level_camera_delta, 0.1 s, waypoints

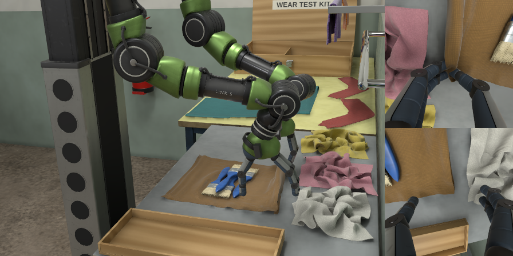R 162 545 1049, 16 99 -6, 93 -17 -32, 116, tips 0 -68 146, 12 65 147, -12 65 147. L 242 580 1279, 13 99 -4, -94 14 32, 0, tips 0 6 146, 12 -4 147, -12 -6 147. Base. Camera 1405, -2 34 94, 100 5 0

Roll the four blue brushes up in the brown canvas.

R460490530501500500509t500492499i500509499m500508500 L500501499t500476486i500518490m500519490 B500500500
